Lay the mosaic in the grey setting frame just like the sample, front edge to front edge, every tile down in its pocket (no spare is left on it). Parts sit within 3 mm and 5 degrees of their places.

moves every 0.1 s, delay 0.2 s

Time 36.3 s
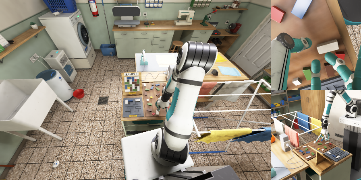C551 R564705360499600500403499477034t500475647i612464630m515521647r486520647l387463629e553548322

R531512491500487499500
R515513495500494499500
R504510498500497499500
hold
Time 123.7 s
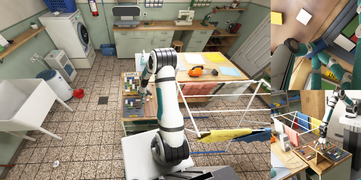C551 R519704396501600500404501528010t500485646i595469642m506511646r493511646l409470644e529560335

R449500458499487501500
R449500461499489500500
R454501467499492500500i498501501
R462503475500494501500
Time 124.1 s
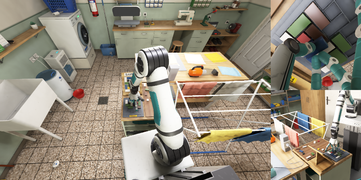C551 R497705377500600500400500507010t500485646i593470644m506511646r493511646l411471645e517555327

R476507484500496501500
R489509491i498500501
R497506497
hold
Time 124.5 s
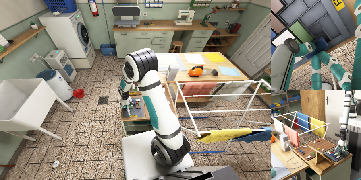C551 R480706366501600500400501497010t500485646i591471644m506511646r493511646l411471645e507555323

R501499500500500501500
hold
hold
hold
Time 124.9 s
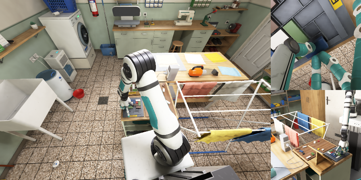C551 R479708365500600500400500497010t500485646i590471645m506511646r493511646l411471645e506556323

hold
hold
R502499499
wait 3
R501502500
R501505500500499500500
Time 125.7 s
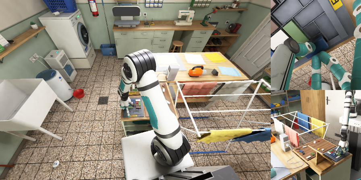C551 R479708365500600500400500497010t500485646i590471645m506511646r493511646l411471645e506556323

R501507499
R501507499
R501505499
hold
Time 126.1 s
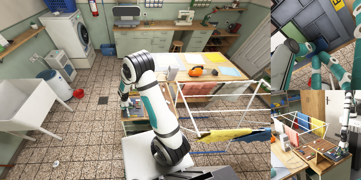C551 R479711365500600500400500496010t500485646i590471645m506511646r493511646l411471645e505558324

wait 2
Rt500510494i502500499m496492495r504492495l498499499
Rt500502497i511497494m501499498r499499498l491497495
Rt500493500i515495491m506507500r494507500l482494490
R502497500t500490501i518494487m508509501r492509501
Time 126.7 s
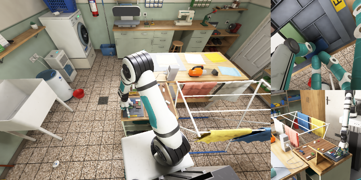C551 R479712365500600500400500496010t500485646i590471645m506511645r493511646l411471644e505559325

R504490501500501500500t500490502i513496490m507509502r493509502l488496491
R508484503500503500500t500495501l494498495
R522483510500508500500i504499496
R538487518500514500500i502499498
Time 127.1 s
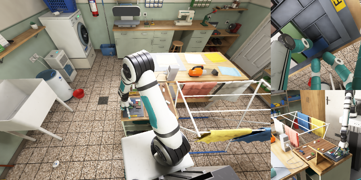C551 R480710365500600500400500496030t500476646i608465633m513518646r487518646l393465634e506558324

R549492525500521500500l496499496
R554496528500527500500
R555498529500530500500
R556499528500532500500l497499497
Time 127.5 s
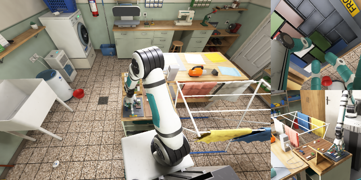C551 R494705373500600500401500517034t500475647i613463629m515521646r485521647l389464631e515554326

R556499528500533499500
R555500528500532499500
R553501528501529499500
R551502526501525499500
